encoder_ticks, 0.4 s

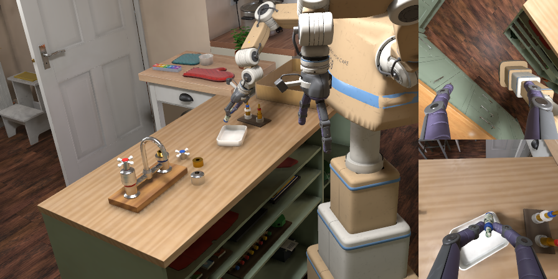R joints 84 68 -123 109 -54 -49 -88, 347 -541 115, 34 -47 -82, -81 -59 0, 10, tips 0 -13 146, 0 14 146. L joints -23 146 23 81 -84 51 -162, 366 455 483, 2 0 -100, 0 -100 0, 126, tips 0 75 146, 0 -74 147. Torso joints 665. Base. Camera 753 1431 1015, -13 -88 -45, -97 20 -10
2998,2818,652,3286,1428,1486,1047,10,0,-13,146,0,14,146,1790,3713,2307,2969,1088,2629,202,126,0,75,146,0,-74,147,665,0,0,2048

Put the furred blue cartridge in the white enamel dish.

2915,2776,638,3213,1554,1476,994,0,0,-1,142,0,-4,138,1791,3714,2307,2968,1088,2630,202,126,0,75,146,0,-74,147,665,0,0,2048
